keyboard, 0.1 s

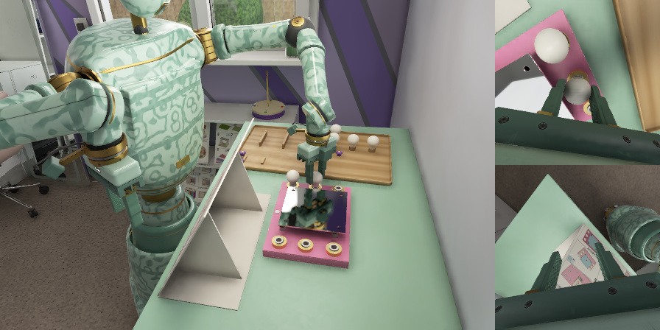R -250 418 516, 0 100 0, -72 0 69, 53. L 161 627 891, -1 100 -1, 81 1 59, 38. Base. Camera 700, -4 54 84, 100 7 0

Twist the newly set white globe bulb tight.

L> x4
